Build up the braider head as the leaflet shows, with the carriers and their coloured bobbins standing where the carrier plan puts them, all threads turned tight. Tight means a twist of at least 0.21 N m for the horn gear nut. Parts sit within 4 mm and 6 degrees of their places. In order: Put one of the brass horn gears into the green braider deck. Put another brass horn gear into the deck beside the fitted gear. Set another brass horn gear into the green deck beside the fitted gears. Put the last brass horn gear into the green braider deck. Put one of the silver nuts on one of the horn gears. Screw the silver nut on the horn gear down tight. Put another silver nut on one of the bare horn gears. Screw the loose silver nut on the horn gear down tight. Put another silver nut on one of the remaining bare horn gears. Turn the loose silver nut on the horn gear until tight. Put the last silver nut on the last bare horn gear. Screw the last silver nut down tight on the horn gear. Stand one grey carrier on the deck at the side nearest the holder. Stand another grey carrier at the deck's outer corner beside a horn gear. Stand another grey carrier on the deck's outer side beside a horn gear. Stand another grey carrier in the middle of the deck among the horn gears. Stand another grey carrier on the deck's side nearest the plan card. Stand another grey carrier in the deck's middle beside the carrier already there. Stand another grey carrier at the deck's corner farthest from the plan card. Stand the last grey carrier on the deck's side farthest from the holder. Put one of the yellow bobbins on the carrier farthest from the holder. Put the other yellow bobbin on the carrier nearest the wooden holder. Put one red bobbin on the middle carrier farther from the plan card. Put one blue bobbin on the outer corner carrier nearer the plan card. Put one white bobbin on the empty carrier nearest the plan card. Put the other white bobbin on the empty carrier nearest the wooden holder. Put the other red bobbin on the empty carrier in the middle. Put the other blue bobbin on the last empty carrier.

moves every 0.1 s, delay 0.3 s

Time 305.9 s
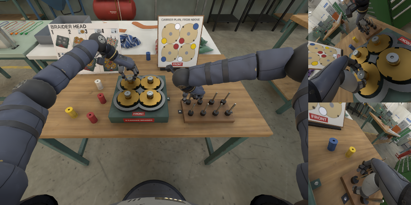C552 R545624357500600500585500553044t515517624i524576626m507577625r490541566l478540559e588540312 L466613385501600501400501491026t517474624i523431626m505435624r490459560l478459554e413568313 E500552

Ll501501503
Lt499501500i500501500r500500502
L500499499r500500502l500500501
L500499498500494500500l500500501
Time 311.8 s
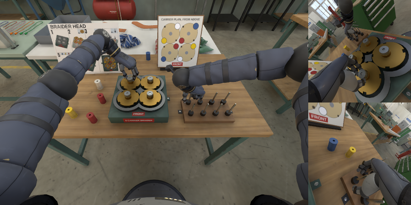C552 R544624356500600500585500553044t515517624i524576626m507577625r490541566l478540559e588540312 L467613385502600501403501526017t518470624i523434625m504442624r490458559l479459553e429563317 E500552

Rt500501500i500498500m500499500
R500500498t500505500i500494500m500495500 Lt500485495i499508498m501505497
R499502497 Lt499500500i500501500m500499500l500500501
R499506496501500500500t500505500i500494500m500495500 Lt499502500i500499500m500498500
R499511496t500504500i500494500m500495500 Lt499502500i500497500m500496500
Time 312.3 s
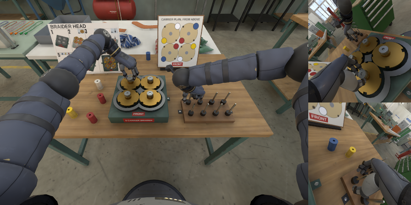C552 R544624356500600500585500553044t515517624i524576626m507577625r490541566l478540559e588540312 L467613385502600501404501527017t518470624i524434625m505442624r490458558l479459553e431563318 E500552

R499512497t500504500i500494500m500495500 Lt500503500i500496500m500495501
R499510498t500504500i499494500m500495500 Lt499508500i500491500m501486501r500500502l500500501
R500506498t500505500i499494500m500495500 Lt498512500i500486500m501479502l500500502
Rt500505500m500495500 Lt498509500i500490500m501476502r500503504l500500503
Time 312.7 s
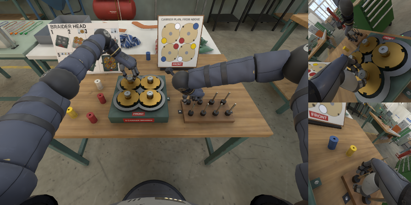C552 R544627356500600500585500553032t515523624i524568626m507571625r490541566l478540559e588542312 L467613385501600501404501527021t518473625i524432625m504441623r490458558l478459553e431563318 E500552

Rt500505500i500499499m500494500 L499496497i500498500m502489501r500502504l501501504
Rt500501500i500496499m500499500 L499492499t499501500i500503500m502500500l501502503
Rt500510497i499491497m499495497r500500498l501500499 L496486499500497500500r500500502l501501503
Rt501518494i498487497m499492496r500500497l501500497 L492478497500493500500r500500502
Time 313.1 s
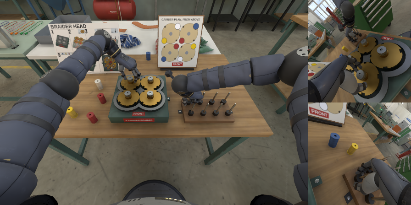C552 R544630356500600501585500553022t515528625i524564626m507565626r490541566l478540559e587544313 L467614384501600500404501528047t516483625i524419625m505422625r490459560l478459555e431563318 E500552

Rt502524492i498486496m499489495 L486476493500489500500e462499492
Rt502517495i498489497m500493497r500500497 L479478488500486500500
Rt502518494i498488496m500492497r500500497l501500498 L471486484499483500500r500499501
Rt502520493i497487495m500491496l501500498 L465493481499482499500
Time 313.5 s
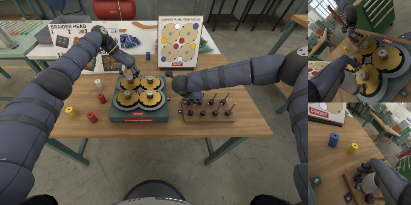C552 R544630356500600500585500553019t515529624i524562626m506563625r490541565l479540558e587544313 L465608383500600500403500523047t515484625i524422625m507422625r490461564l479461559e424563317 E500552

Rt502523492i497485495m499489496r499500497l500500498 L463498480500482499500
Rl500500498 L462499479500482500500
R500498500t502520493i497487495m500491496r500500497l500500498 L462500479499482500500
R500495500t503522492i497485495m500490495r500501497l500501498 L462500479500482500500e461497464
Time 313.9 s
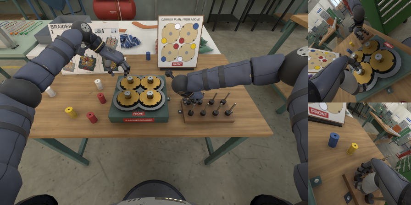C552 R544630356500600500585500553018t515530624i525562626m506563625r491541561l479540555e587544313 L453601377500600500400500499047t515484625i524422625m507422625r490460566l479461559e402565308 E500552

R499488500l500501498 L462500479500482500500
R498481499t503519494i497487496m500492497 L462500479500482499500
R495474500500502500500t502515495i497489496m500494497r500501498l500501499e498484499 L463502480500482499500
R490467502500504500500l500501499e491481501 L464505480499482500500
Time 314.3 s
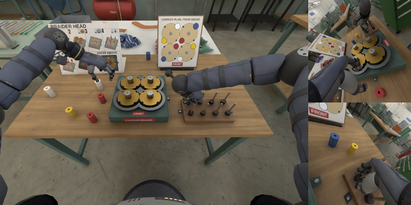C552 R544629356500600500585500553017t515530624i524562626m506563625r490541558l479540553e587543313 L436601368500600500404500471047t515484625i524422625m507422625r490460566l479461559e383567293 E500552

R482463505500507499500t502517495i498488496m500493497r500501499 L465511481499482500500
R474465507500509500500t503520493i498488496m500492497r499501499 L467518483500482500500
R466472509500510500500t503523493i498487496m500491497 L471521485500483500500
R459483510500510500500t503524492i497486495 L476522487500485500500
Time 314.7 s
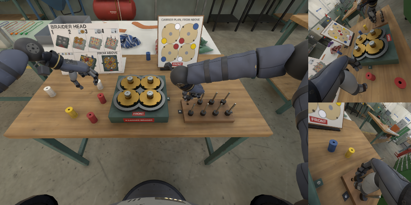C552 R542619356500600501586500550018t515529624i524562626m506563625r490542556l478541551e586537313 L420602360500600500416500445047t515484625i524422625m507422625r490460566l479461559e371564276 E500552

R453492512500510500500t503523492r500501500e448503511 L483518491500489500500
R450498513500511500500m500490496e443507508 L489512494500493500500
R455501512500509500500 L494507497
R463502509500507500500 L498502499500499501500
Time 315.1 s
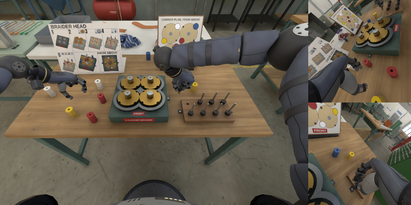C552 R528606360500600501593500537017t515530624i524562626m506563625r489543556l478542551e572534317 L407610353501600500433501426047t515484625i524422625m507422625r490460566l479461559e364562262 E500552

R475502506501505501500e471515501
R487503503501503500500e485513500 L501499499
R495502502e494509500
Re499504500
